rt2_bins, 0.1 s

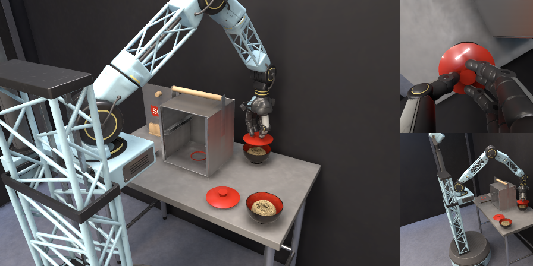R 725 -265 895, -1 0 -100, 64 77 0, 31, tips 0 -25 175, 30 6 176, 0 29 178, -30 7 176. Base. Camera -493 -704 1561, 75 47 -46, 52 -86 -2

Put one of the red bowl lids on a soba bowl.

0 127 128 121 130 126 128 227 128 128 128 128 128 128 128 128 128 128 128 128 128 128 128
